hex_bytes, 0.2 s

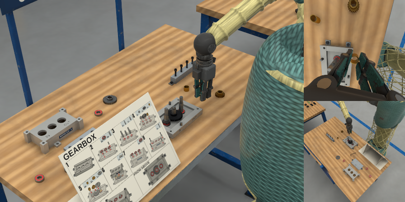R 182 1125 1535, 1 100 0, 64 -1 -77, 21. Base. Camera 1242, -1 60 80, 100 2 0

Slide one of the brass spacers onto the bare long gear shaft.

6B26A96F78047F9854E36800800800
